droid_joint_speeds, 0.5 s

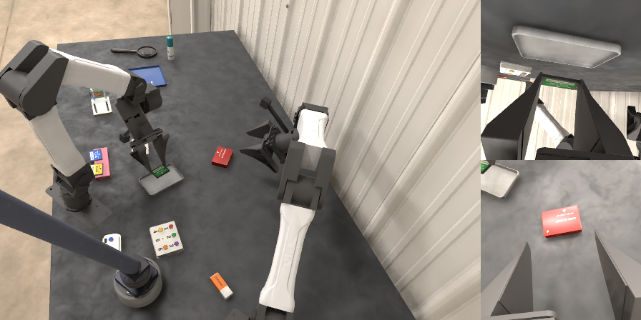R joints 22 56 49 72 40 93, 464 36 99, -26 73 -64, 94 35 1, 75. L joints 1 -6 133 64 43 -107, 256 199 49, -14 -73 -67, 97 -22 4, 42. Camera -168 -325 800, 58 35 -73, 58 -81 8

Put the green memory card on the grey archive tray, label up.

[0.00, 0.00, 0.00, 0.00, 0.00, 0.00, 0.00, 0.20, 0.04, 0.08, -0.26, 0.19, 0.23, 0.51]
